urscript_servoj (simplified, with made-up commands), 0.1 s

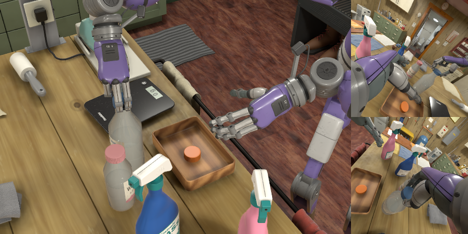R joints 119 54 -103 46 129 -68 -60, 597 -416 218, 0 0 -100, 71 70 0, 35, tips 15 22 124, 24 72 126, 6 72 125, -10 44 55. L joints 89 15 -86 107 8 -55 144, 498 -204 223, 16 -89 -42, -98 -17 0, 96, tips 15 12 123, 21 -106 124, 4 -106 125, -12 -107 122. Torso joints 478. Camera 1203 179 917, -60 -44 -67, -58 81 -2
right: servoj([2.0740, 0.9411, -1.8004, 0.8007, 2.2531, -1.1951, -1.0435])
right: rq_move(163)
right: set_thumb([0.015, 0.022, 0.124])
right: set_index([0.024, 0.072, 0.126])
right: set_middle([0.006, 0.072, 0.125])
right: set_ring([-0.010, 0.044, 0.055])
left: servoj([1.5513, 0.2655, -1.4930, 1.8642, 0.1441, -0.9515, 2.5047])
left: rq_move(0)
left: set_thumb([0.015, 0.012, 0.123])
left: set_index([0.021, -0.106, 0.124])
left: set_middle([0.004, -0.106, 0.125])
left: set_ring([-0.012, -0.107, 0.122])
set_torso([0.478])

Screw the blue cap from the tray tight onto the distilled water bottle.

right: servoj([2.0694, 0.9416, -1.7992, 0.8010, 2.2534, -1.1920, -1.0452])
right: rq_move(201)
right: set_thumb([0.017, 0.047, 0.117])
right: set_index([0.022, 0.058, 0.123])
right: set_middle([0.006, 0.060, 0.121])
left: servoj([1.5514, 0.2654, -1.4928, 1.8639, 0.1455, -0.9514, 2.5046])
left: set_ring([-0.012, -0.106, 0.122])
